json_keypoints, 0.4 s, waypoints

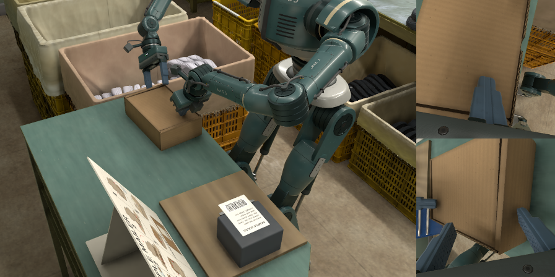R 410 -224 82, 21 72 -66, 33 -69 -65, 82. L 407 -49 84, 4 -51 -86, -100 -8 0, 0. Base. Camera 972 1055 966, -40 -67 -62, -87 50 2
{"right": {"points": [385.1, -310.6, 161.6, 393.4, -189.2, 115.1, 427.1, -259.0, 49.6]}, "left": {"points": [402.3, 12.1, 186.9, 396.9, -49.9, 83.8, 416.8, -48.4, 83.8]}, "base": [0.0, 0.0, 0.000]}

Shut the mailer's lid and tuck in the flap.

{"right": {"points": [400.9, -316.8, 204.8, 400.9, -200.6, 150.4, 441.9, -260.9, 96.9]}, "left": {"points": [406.5, 50.5, 234.2, 396.4, -6.1, 127.5, 428.9, 1.0, 125.9]}, "base": [-0.1, 0.1, 0.000]}
